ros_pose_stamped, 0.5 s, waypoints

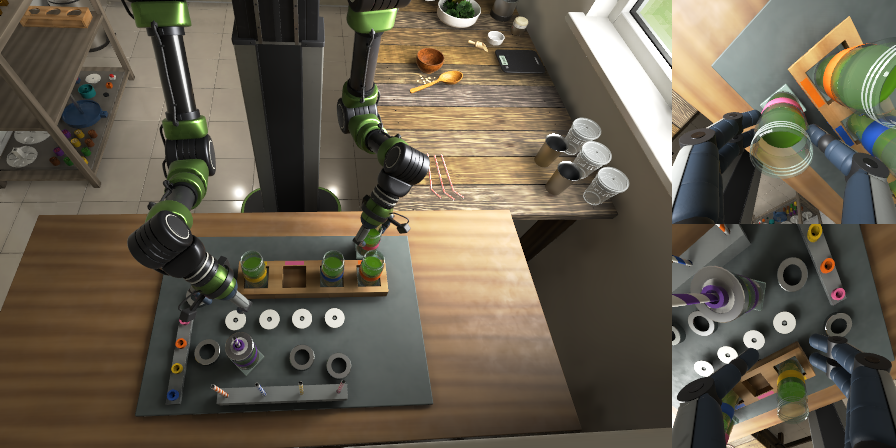R 615 -98 1014, 0 1 -100, -42 -91 -1, 55, tips 0 -36 145, 12 36 147, -12 36 146. L 423 237 954, 0 0 -100, 71 -71 1, 48, tips 0 32 144, 12 -33 146, -12 -33 146. Base. Camera 890 77 1808, -50 7 -86, 4 100 6
right_pose: {position: {x: 0.6154, y: -0.0977, z: 1.0144}, orientation: {x: -0.976, y: 0.217, z: -0.001, w: 0.003}}
right_gripper: {position: 0.0550}
right_thumb: {thumb_x: 0.0000, thumb_y: -0.0365, thumb_z: 0.1455}
right_index: {index_x: 0.0115, index_y: 0.0356, index_z: 0.1466}
right_middle: {middle_x: -0.0115, middle_y: 0.0356, middle_z: 0.1465}
left_pose: {position: {x: 0.4233, y: 0.2372, z: 0.9540}, orientation: {x: 0.923, y: 0.384, z: 0.001, w: 0.003}}
left_gripper: {position: 0.0477}
left_thumb: {thumb_x: 0.0000, thumb_y: 0.0321, thumb_z: 0.1442}
left_index: {index_x: 0.0115, index_y: -0.0325, index_z: 0.1461}
left_middle: {middle_x: -0.0115, middle_y: -0.0329, middle_z: 0.1461}
base: {forward: 0.0000, left: 0.0000, turn_left: 0.000}

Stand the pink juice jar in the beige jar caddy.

right_pose: {position: {x: 0.6154, y: -0.0971, z: 1.0148}, orientation: {x: -0.976, y: 0.217, z: -0.001, w: 0.003}}
right_gripper: {position: 0.0547}
right_thumb: {thumb_x: 0.0000, thumb_y: -0.0362, thumb_z: 0.1458}
right_index: {index_x: 0.0115, index_y: 0.0355, index_z: 0.1475}
right_middle: {middle_x: -0.0115, middle_y: 0.0353, middle_z: 0.1464}
left_pose: {position: {x: 0.4024, y: 0.1950, z: 1.0118}, orientation: {x: 0.921, y: 0.391, z: 0.000, w: 0.000}}
left_gripper: {position: 0.0327}
left_thumb: {thumb_x: 0.0000, thumb_y: 0.0076, thumb_z: 0.1364}
left_index: {index_x: 0.0115, index_y: -0.0117, index_z: 0.1411}
left_middle: {middle_x: -0.0115, middle_y: -0.0119, middle_z: 0.1411}
base: {forward: -0.0002, left: -0.0001, turn_left: 0.000}
